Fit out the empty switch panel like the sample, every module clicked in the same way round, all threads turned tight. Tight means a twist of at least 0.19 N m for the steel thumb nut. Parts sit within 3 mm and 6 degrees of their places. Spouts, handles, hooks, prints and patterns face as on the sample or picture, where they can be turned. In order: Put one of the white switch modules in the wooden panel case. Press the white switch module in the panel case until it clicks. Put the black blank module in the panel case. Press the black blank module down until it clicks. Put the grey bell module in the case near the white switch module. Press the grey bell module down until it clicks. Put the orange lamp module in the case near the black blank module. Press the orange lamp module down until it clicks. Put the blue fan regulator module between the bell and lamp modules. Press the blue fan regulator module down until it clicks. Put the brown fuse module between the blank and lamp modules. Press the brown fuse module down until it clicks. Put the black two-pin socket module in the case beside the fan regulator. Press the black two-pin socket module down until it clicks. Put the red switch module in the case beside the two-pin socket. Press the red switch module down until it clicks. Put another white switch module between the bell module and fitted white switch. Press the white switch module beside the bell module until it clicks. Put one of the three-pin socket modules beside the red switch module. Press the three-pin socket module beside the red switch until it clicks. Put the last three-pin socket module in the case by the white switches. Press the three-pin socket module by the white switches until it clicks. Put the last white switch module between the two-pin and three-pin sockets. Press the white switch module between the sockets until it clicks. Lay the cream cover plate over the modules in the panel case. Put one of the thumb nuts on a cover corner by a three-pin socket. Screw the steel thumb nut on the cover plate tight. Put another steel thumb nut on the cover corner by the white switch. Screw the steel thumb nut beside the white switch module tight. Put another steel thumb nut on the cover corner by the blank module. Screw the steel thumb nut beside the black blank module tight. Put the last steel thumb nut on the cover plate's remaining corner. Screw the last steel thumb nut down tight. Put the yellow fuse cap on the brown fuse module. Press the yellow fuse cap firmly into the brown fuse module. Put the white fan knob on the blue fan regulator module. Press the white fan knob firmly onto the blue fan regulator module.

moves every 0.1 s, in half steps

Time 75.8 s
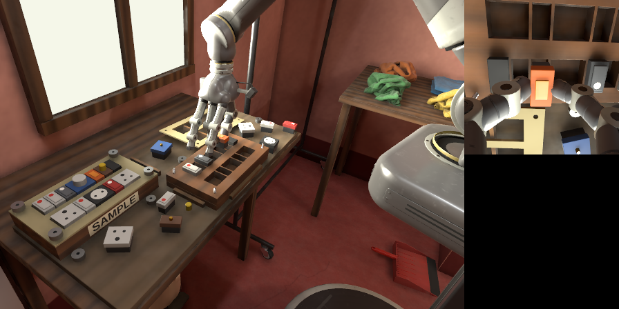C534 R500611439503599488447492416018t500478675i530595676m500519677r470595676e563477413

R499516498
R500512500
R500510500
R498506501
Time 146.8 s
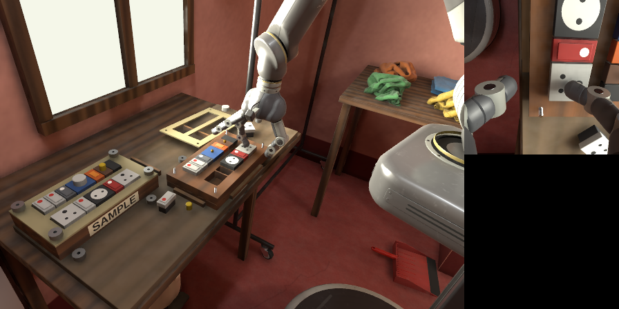C534 R527616434496600502415495553051t500461675i530624657m500535676r470624657e567464393

R503534497
R505536496m500505505
Rm500506506
Rm500508507
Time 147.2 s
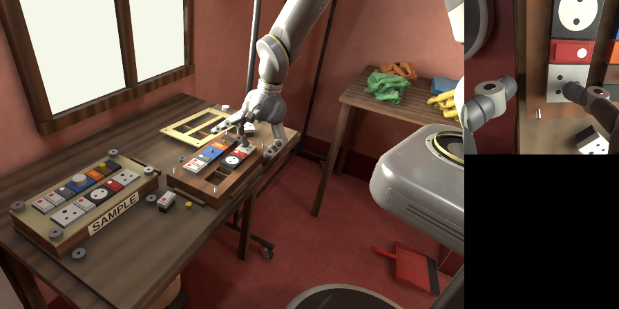C534 R526617435493600504416492553049t500461675i530624657m500533673r470624657e567464394

Rm500509508
Rm500510509
R508530494t500497500m500514509
R508522494m500516509
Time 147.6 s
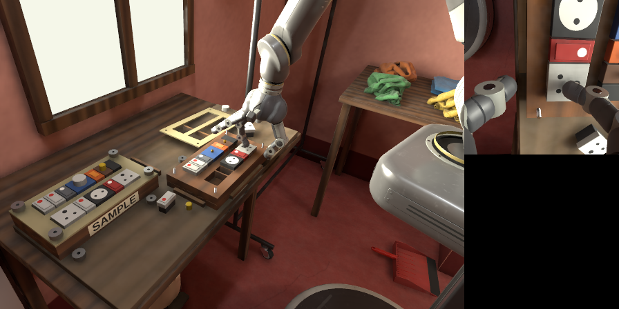C534 R527616434492600505416491553050t500460675i530624657m500533676r470624657e568464394

R506508495m500517508
R503490500494502489500m500517506
R497472513495506491500m500517504
R494464546496522495500m500506500
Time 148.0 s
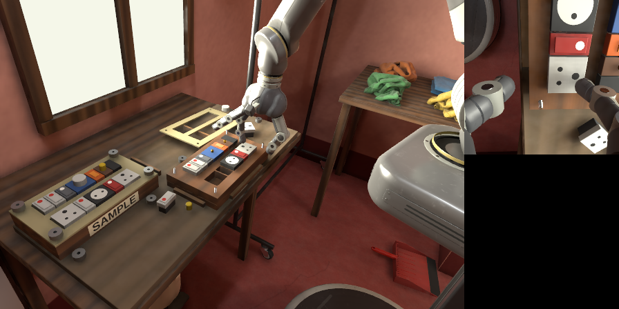C534 R527611436496600503418495557069t500458675i530624657m500550683r470624657e569463391

R491464579499538498500m500493496
R490482608499554498500m500490496
R488500628499564498500
R486514632500566500500m500497498
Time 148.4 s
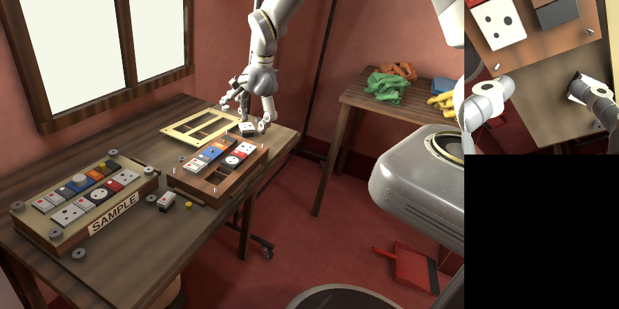C534 R524609461499600503449497586060t500458675i530624657m500541679r470624657e564468398

R487522624500562500500
R490524596501548502500
R493522565501532502500
R497512531503516500500
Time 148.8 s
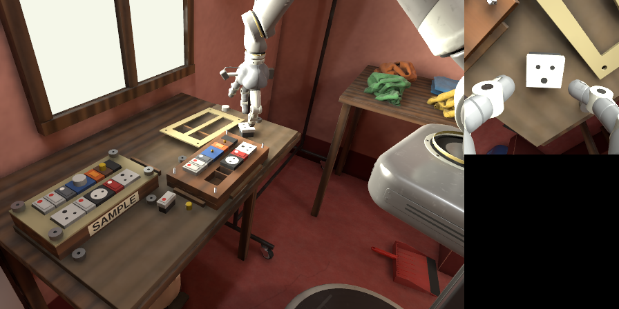C534 R522613479500600502478498597058t500458675i530624657m500540678r470624657e555480409

hold
hold
R500500500
hold
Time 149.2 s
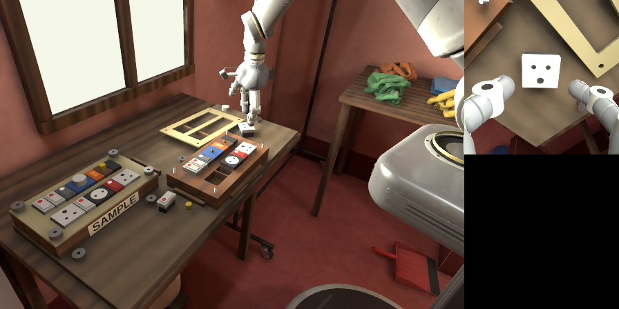C534 R522613480500600503480497598058t500458675i530624657m500540678r470624657e555481409

hold
R502506499
R502514499
R502524499
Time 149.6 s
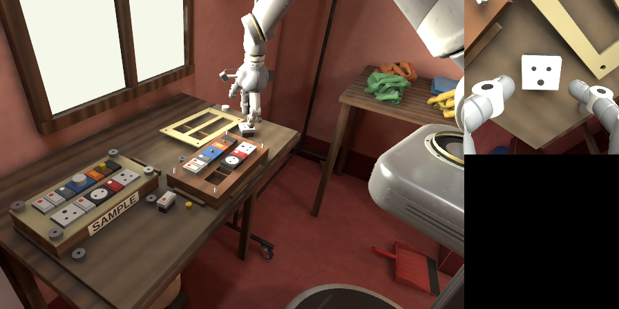C534 R522615480500600503480497598058t500458675i530624657m500540678r470624657e554482409

R501530502500498503500
R500532500
R500532500500500500500
R500526500
